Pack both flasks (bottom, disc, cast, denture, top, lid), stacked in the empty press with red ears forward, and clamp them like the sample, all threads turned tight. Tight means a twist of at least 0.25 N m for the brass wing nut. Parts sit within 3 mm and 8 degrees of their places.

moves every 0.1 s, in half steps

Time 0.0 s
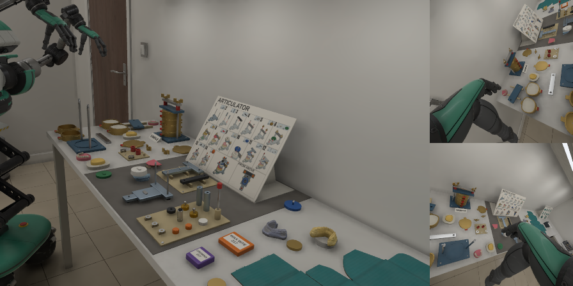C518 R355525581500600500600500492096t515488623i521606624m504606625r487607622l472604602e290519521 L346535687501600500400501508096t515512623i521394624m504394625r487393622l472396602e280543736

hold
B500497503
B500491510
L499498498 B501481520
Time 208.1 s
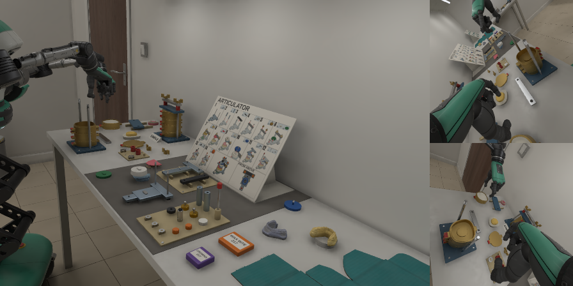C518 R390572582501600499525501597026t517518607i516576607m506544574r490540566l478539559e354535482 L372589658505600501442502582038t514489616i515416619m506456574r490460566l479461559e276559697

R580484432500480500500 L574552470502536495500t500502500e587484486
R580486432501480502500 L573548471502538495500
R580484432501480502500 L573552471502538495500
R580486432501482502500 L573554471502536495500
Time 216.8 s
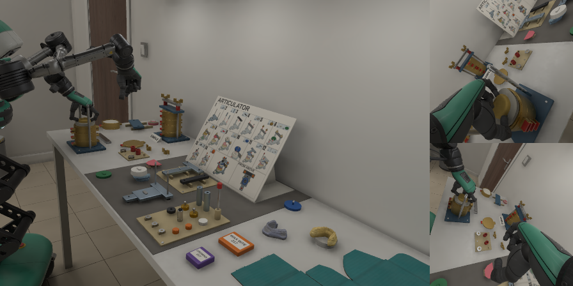C518 R422566554498600500498500600026t517518607i516576607m506544574r490540566l478539559e360542488 L365602602499600510402500481028t516482607i516423608m507455563r490457555l478458551e314526670

L500516500
L500512500
L500508500
hold
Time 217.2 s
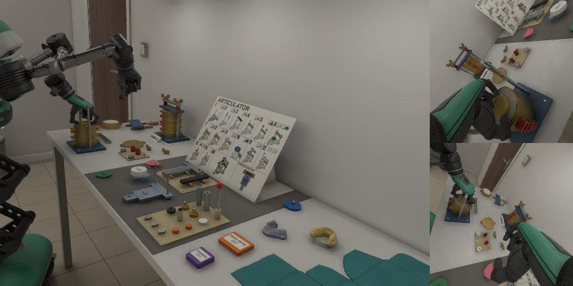C518 R422566554498600500498500600026t517518607i516576607m506544574r490540566l478539559e360542488 L365605602499600509402500481028t516482607i516423608m507455563r490457555l478458551e315527669

L500502500
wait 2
Lt500497499i500504499
L498500501t500500501i500501500
Lt500501500i500499500
L498498501t500502500i500498501
L498496501t499503501i499498502
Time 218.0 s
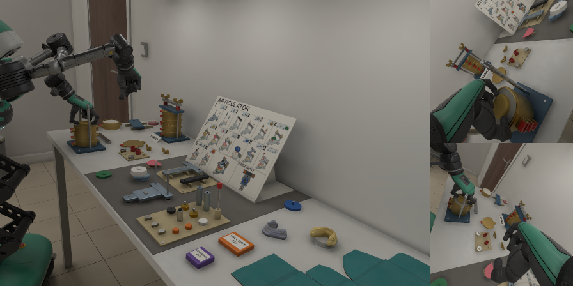C518 R422566554498600500498500600026t517518607i516576607m506544574r490540566l478539559e360542488 L365605602498600509402500481030t516484607i516421608m507455563r490457555l478458551e315527670

L500494500t499503502i499498503
L500492500i499498503
L502488499e493490499
L502476499t500501501i500501500m500501504r500501502l500501501e488486499
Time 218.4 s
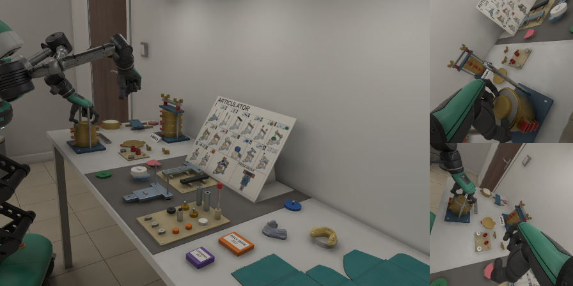C518 R422566554498600500498500600026t517518607i516576607m506544574r490540566l478539559e360542488 L365603602498600509402500481034t515486609i515419611m507455563r490457555l478458551e315526670

L500470500i500501499m500501506r500502506l501502505
L500470500m500500506r500502504l500502504
L498480501m500500506r500503504l501502504
L500488500m499500505r500502504l501501504
